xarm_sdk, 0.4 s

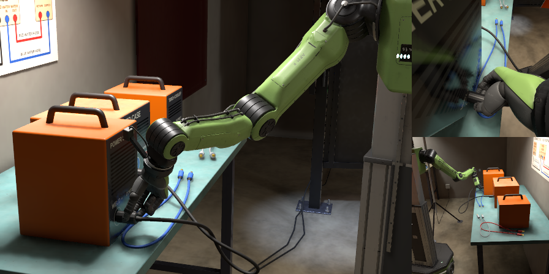R 522 -515 58, 46 -36 -81, -89 -16 -43, 19, tips 14 30 124, 23 65 125, 9 64 125, -11 43 56. Base. Camera 1543 206 588, -86 -44 -27, -46 89 1
arm.set_servo_cartesian([521.5, -515.4, 57.6, -151.9, -23.1, -91.6])
arm.set_gripper_position(172)
arm.move_thumb(13.9, 29.8, 123.9)
arm.move_index(23.1, 64.6, 124.6)
arm.move_middle(8.5, 63.9, 124.8)
arm.move_ring(-10.8, 42.9, 55.7)
base.move(0.0, 0.0, 0.0)

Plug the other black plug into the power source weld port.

arm.set_servo_cartesian([525.5, -524.9, 58.8, -151.6, -23.2, -92.0])
arm.set_gripper_position(40)
arm.move_thumb(26.6, 66.0, 106.8)
arm.move_index(20.6, 45.6, 117.3)
arm.move_middle(5.1, 43.8, 114.7)
arm.move_ring(-10.8, 42.9, 55.6)
